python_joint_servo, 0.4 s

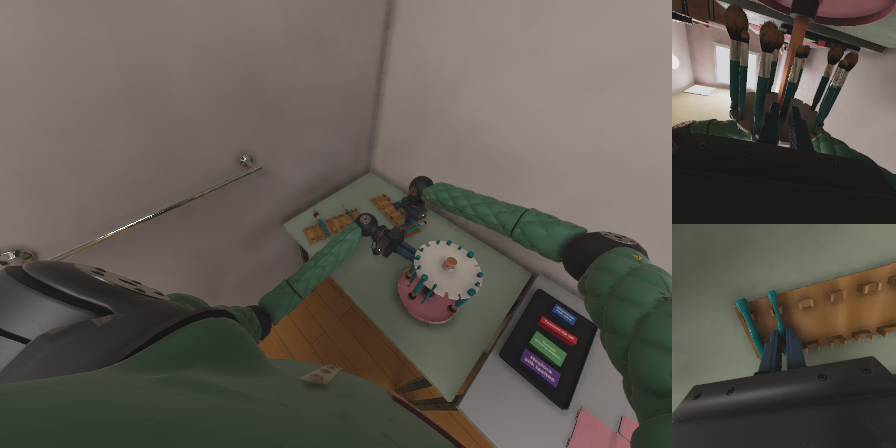R joints 68 19 -95 71 -106 72 94, 865 -21 786, 0 0 -100, 63 77 0, 8. L joints 12 12 -25 98 105 -83 103, 595 -65 923, -34 -94 0, 94 -34 0, 15. Torso joints 810. Base. Camera 136 29 1565, 59 25 -77, 38 -92 0
right.servo_j([1.193, 0.337, -1.658, 1.234, -1.858, 1.258, 1.645])
right.gripper.move(0.008)
left.servo_j([0.208, 0.217, -0.435, 1.717, 1.825, -1.455, 1.806])
left.gripper.move(0.015)
torso.move(0.810)
base.move(0.000, 0.000, 0.000)

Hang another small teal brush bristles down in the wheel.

right.servo_j([1.210, 0.378, -1.627, 1.290, -1.808, 1.289, 1.633])
right.gripper.move(0.005)
left.servo_j([0.229, 0.252, -0.423, 1.713, 1.826, -1.475, 1.806])
